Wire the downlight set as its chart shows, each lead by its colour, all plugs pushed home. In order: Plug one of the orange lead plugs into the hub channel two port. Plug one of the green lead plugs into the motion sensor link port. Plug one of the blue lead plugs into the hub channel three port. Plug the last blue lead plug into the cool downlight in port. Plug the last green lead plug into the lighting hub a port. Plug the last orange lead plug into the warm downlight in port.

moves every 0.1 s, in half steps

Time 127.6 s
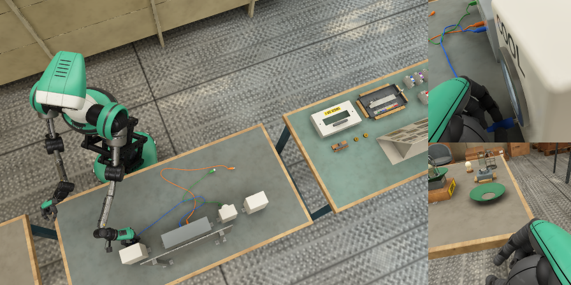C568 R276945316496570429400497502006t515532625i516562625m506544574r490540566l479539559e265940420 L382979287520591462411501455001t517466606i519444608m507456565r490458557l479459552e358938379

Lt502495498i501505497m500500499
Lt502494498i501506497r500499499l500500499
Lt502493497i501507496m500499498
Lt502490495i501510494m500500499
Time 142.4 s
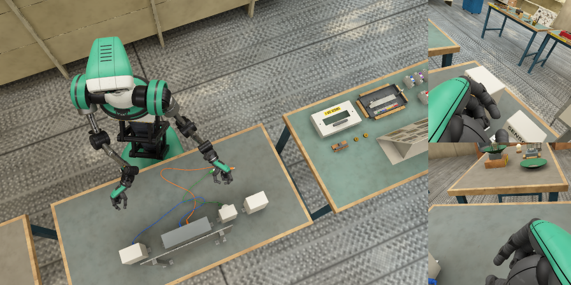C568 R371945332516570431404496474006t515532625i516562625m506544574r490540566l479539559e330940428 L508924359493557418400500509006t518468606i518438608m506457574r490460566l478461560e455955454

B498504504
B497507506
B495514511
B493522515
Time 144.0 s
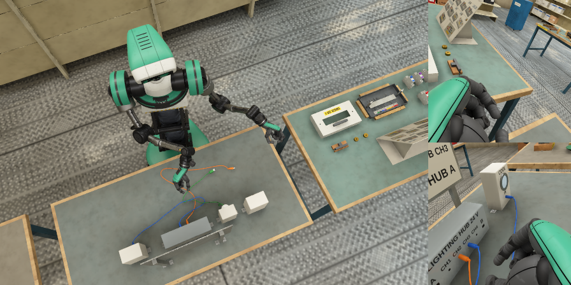C568 R458945356534570437414496449006t515532625i516562625m506544574r490540566l479539559e394940439 L583924418514557419402500483006t518468606i518438608m506457574r490460566l478461560e507955497

B494518514
B496511509
B498505504
B499506505
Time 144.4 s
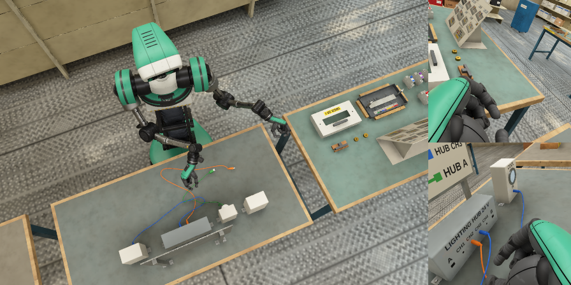C568 R467945360536570438415496447006t515532625i516562625m506544574r490540566l479539559e400940441 L590924425516558420402500480006t518468606i518438608m506457574r490460566l478461560e512955502

B500513509
B499523516
B498530522
B497537527
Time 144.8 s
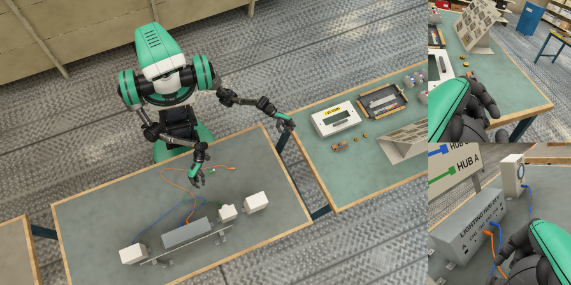C568 R480945364539570440418497443006t515532625i516562625m506544574r490540566l479539559e411940442 L601923434520558421403501476006t518468606i518438608m506457574r490460566l478461560e520955508

B497543531
B497547534
B496549536
B496550537
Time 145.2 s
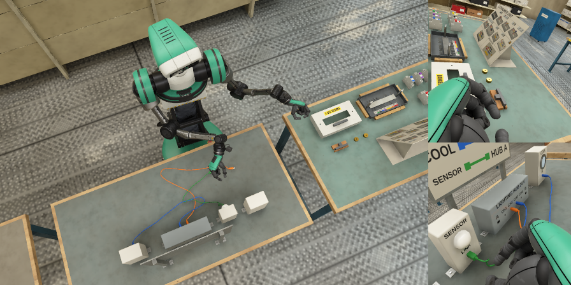C568 R512945375544570444423497436006t515532625i516562625m506544574r490540566l479539559e435940447 L625924457527558423406500467006t518468606i518438608m506457574r490460566l478461560e537955523

B496550537
B497548535
B497544531
B497538527
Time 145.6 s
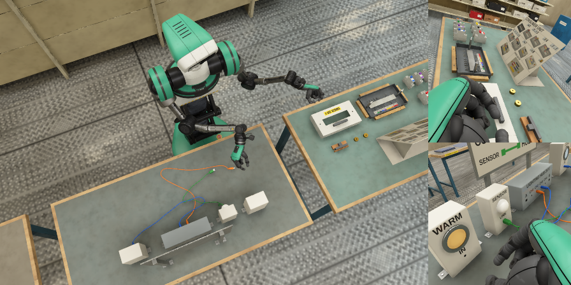C568 R543945391549570449430496429006t515532625i516562625m506544574r490540566l479539559e459940454 L648924483535558426409500458006t518468606i518438608m506457574r490460566l478461560e554955540

B497531523
B498524518
B499515511
B500507505
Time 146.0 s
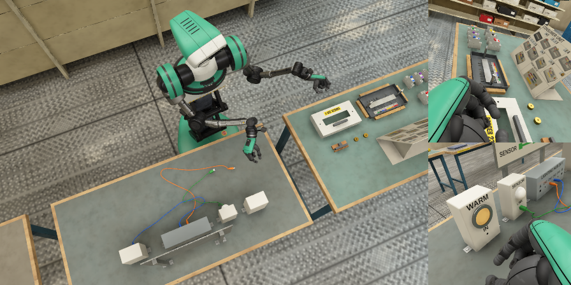C568 R559945401552570451434496425006t515532625i516562625m506544574r490540566l479539559e472940459 L658924499539557428412500453006t518468606i518438608m506457574r490460566l478461560e561955549

B502508506
B504516512
B507528520
B509539528
